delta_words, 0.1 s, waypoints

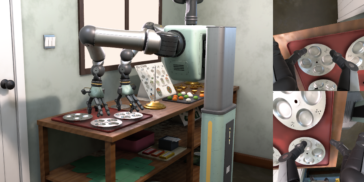R -64 447 1936, 1 100 0, 83 -1 -56, 65, tips 0 -43 145, 23 103 129, 0 40 146, -23 103 129. L -231 445 1838, -9 99 -8, -66 0 75, 64, tips 0 42 145, 23 -103 129, 0 -40 146, -23 -102 129. Base. Camera 532, 0 17 98, 100 0 0

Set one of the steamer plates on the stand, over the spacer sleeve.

R left 11 down 1 away 11 tipnear 1 close 1t500500500i500500500m500500500r500500500 L right 6 down 3 near 12 tipaway 3 ccw 8 tipright 3 open 1t500501500i500500500m500500500r500499500 B499500500
